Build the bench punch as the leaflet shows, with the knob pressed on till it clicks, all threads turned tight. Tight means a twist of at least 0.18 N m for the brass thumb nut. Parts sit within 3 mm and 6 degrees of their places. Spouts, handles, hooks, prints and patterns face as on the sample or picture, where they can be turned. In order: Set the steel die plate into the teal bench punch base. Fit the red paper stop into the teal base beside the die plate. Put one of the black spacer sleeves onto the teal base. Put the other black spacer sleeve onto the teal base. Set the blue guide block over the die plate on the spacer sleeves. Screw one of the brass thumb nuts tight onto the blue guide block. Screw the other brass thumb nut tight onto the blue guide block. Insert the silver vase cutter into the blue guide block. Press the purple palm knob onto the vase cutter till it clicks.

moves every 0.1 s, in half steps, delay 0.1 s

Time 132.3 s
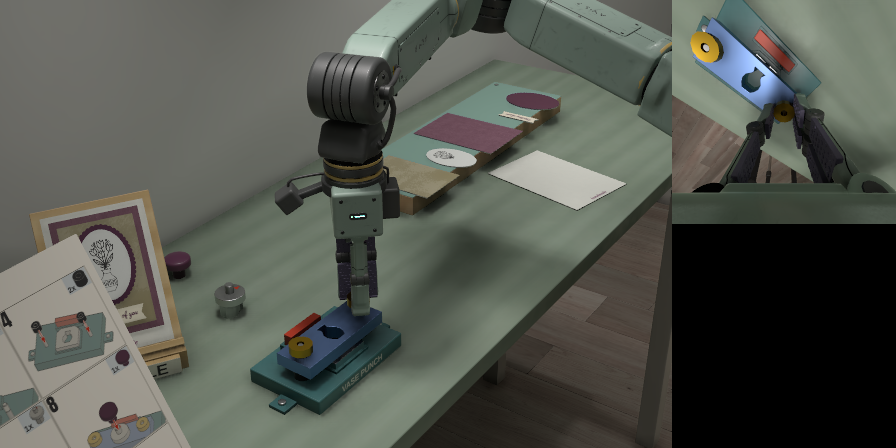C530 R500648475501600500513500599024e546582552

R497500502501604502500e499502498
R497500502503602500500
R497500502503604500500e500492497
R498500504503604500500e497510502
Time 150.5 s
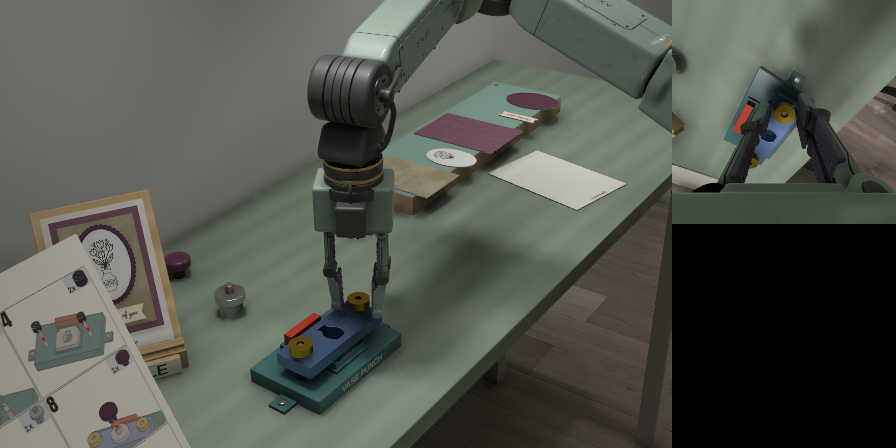C530 R500649475500600500600500498034e547579552

R500500500502398499500
R502500499502388499500e490536507
R500500500500390500500
R500500500499388498500
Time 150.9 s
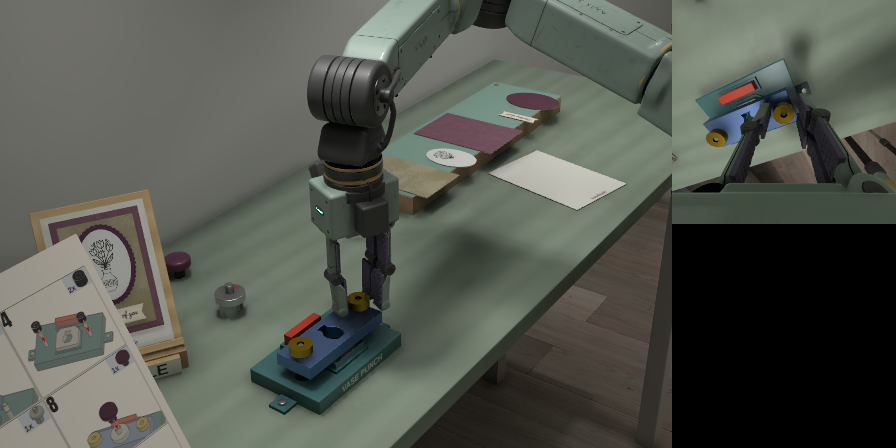C530 R500649475500600501577500564034e545586553

R500500500499388498500
R500500500500386500500
R500500500500388500500
R500500500500388500500
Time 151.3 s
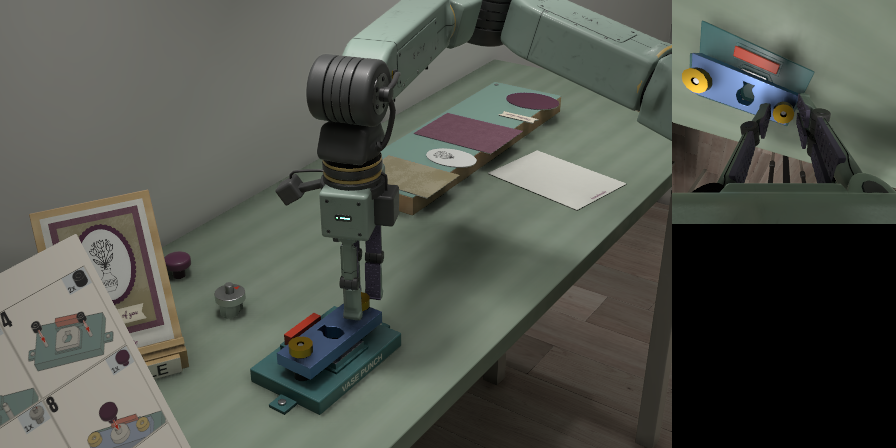C530 R500649475500600500508500600034e544591554

R499500498500388500500
R500500500500388500500e493528500
R500500500500390500500
R500500500500388500500
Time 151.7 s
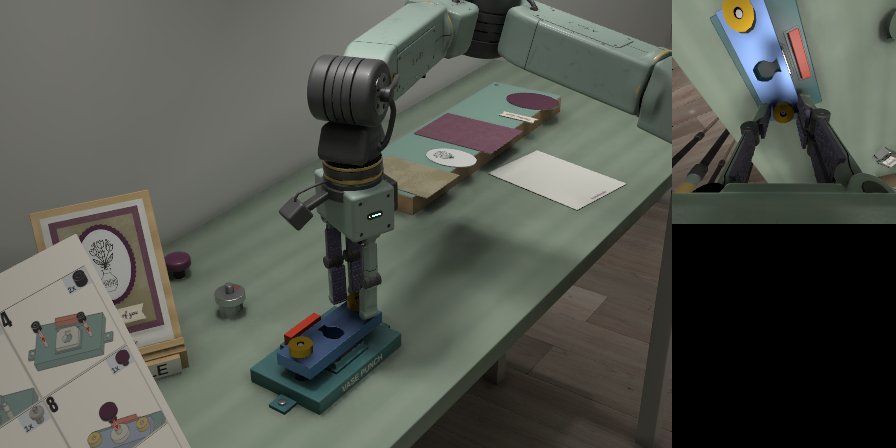C530 R500649475500600500434500575034e543596554

R500502500500388500500
R500502500500390500500
R500500500500386500500
R500498500500388500500
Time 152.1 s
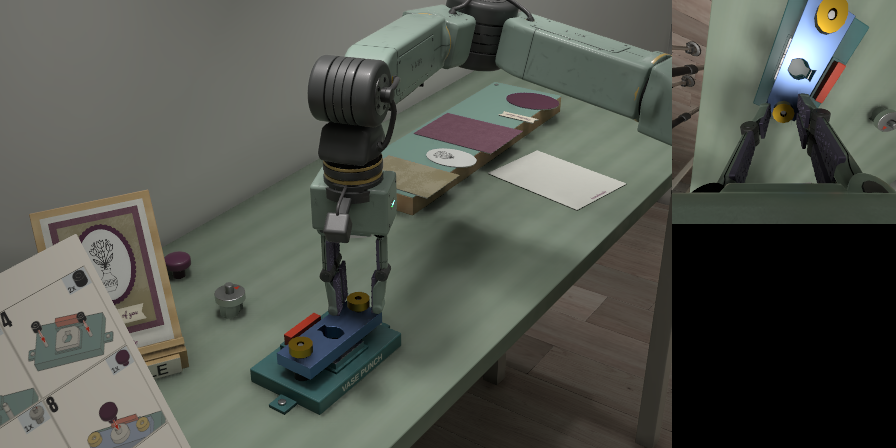C530 R500649475500600500401500515034e542599554

R500500500500390500500e495520496
R500502500502390499500
R500500500502390499500e500484497
R500498500500386500500
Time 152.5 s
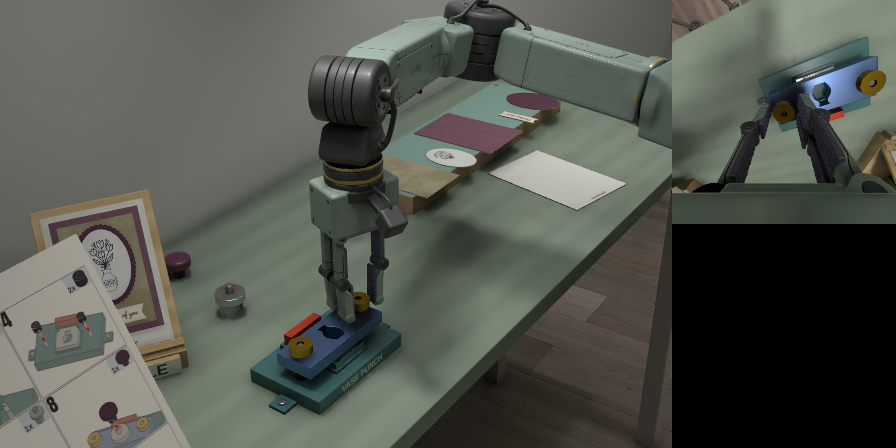C530 R500649475500600500427500432034e541601553

R501498502500388500500
R500502500499390498500
R500502500499388498500
R500500500500386500500e502484499
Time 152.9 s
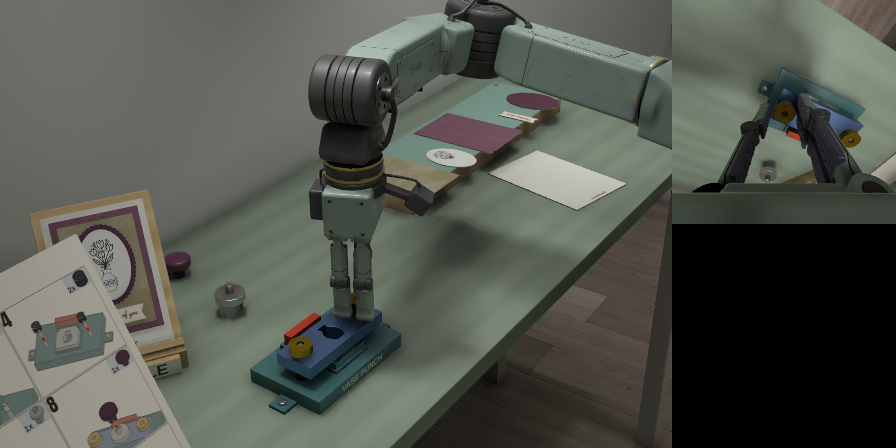C530 R500649475500600500487500401034e542602554

R500500500500392500500
R500500500500404500500
R500500500500424500500
R500500500500456500500
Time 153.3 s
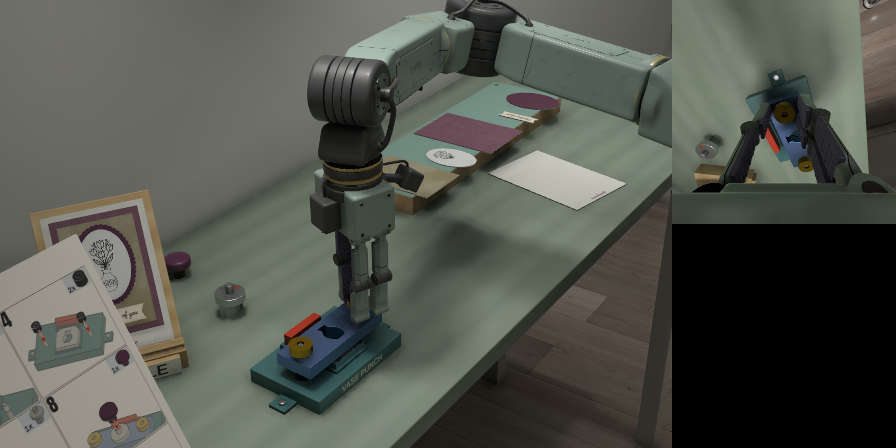C530 R500649475500600500558500419034e542601554

hold
hold
R500500500500500500480
hold
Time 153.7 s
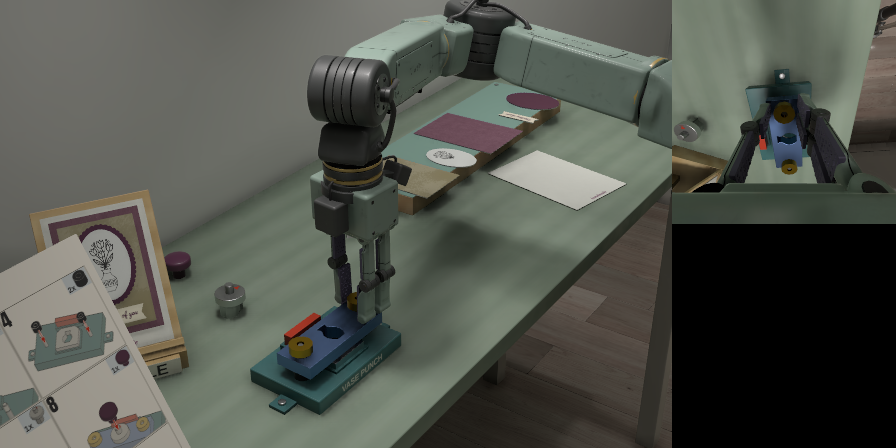C530 R500649475500600500573500431034e542602554

hold
hold
R500500500
hold
